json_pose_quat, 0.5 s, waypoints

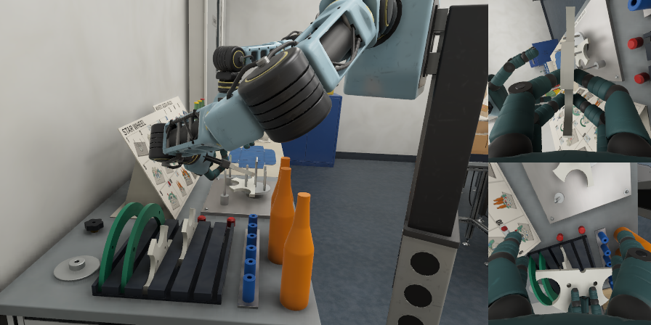R 428 86 211, 0 0 -100, -99 -14 0, 112, tips 18 -66 131, 19 66 131, -19 66 131, -19 -66 131. L 386 199 182, 10 -91 -40, 11 40 -91, 3, tips 19 9 130, 19 -10 130, -19 -10 130, -19 9 130. Base. Camera -78 879 426, 47 -83 -29, -86 -50 4
{"right": {"position": [0.428, 0.086, 0.211], "rotation": [0.001, 0.755, -0.655, 0.000], "gripper": 0.112, "thumb": [0.018, -0.066, 0.131], "index": [0.019, 0.066, 0.131], "middle": [-0.019, 0.066, 0.131], "ring": [-0.019, -0.066, 0.131]}, "left": {"position": [0.386, 0.199, 0.182], "rotation": [0.072, 0.022, 0.835, -0.545], "gripper": 0.003, "thumb": [0.019, 0.009, 0.130], "index": [0.019, -0.010, 0.130], "middle": [-0.019, -0.010, 0.130], "ring": [-0.019, 0.009, 0.130]}, "base": [0.000, 0.000, 0.000]}

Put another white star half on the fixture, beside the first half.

{"right": {"position": [0.415, 0.123, 0.228], "rotation": [-0.002, 0.852, -0.524, -0.001], "thumb": [0.019, -0.066, 0.132], "middle": [-0.019, 0.066, 0.132]}, "left": {"position": [0.411, 0.139, 0.181], "rotation": [0.130, -0.115, 0.733, -0.658], "gripper": 0.000, "thumb": [0.019, -0.014, 0.117], "index": [0.019, 0.025, 0.105], "middle": [-0.019, 0.025, 0.105], "ring": [-0.019, -0.025, 0.106]}}
